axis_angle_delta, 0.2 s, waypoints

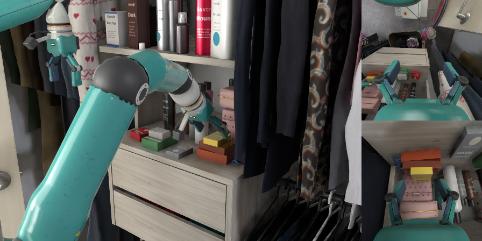R 642 -155 94, 67 0 -74, 0 100 0, 76. L 394 176 230, 0 0 -100, 0 100 0, 96. Camera -201 -736 453, 73 61 -31, 64 -77 -1

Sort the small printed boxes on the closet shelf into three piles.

right position: 1.3 0.0 -1.0; rotation: 0.75 0.66 0.00 0.5; gripper: 6.3
left position: 0.0 0.0 0.0
